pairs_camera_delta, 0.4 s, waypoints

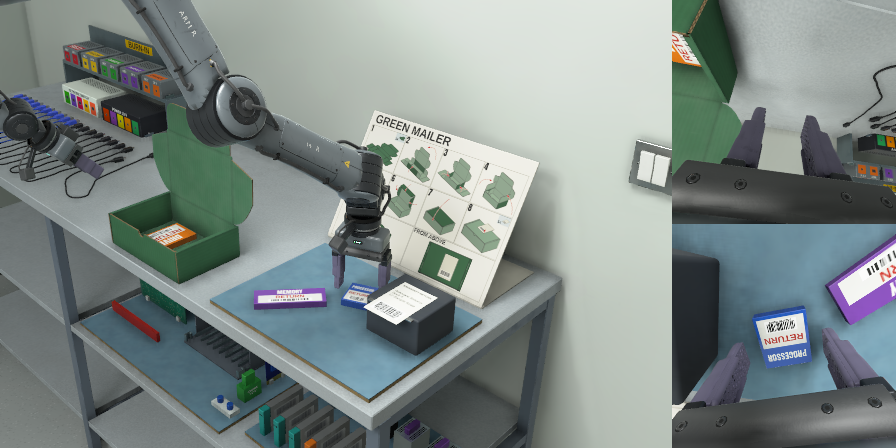R 48 118 1515, -1 88 47, -93 -18 32, 80. L -552 -126 1754, 47 42 77, -72 -32 62, 40. Base. Camera 1701, 1 -89 -47

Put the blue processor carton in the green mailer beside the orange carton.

R: position x=-1 y=+17 z=+8 rotation rx=+0.0 ry=+0.1 rz=-0.1 | L: position x=+0 y=+0 z=+0 | base forward=+0 left=+0 turn_left=+0.0
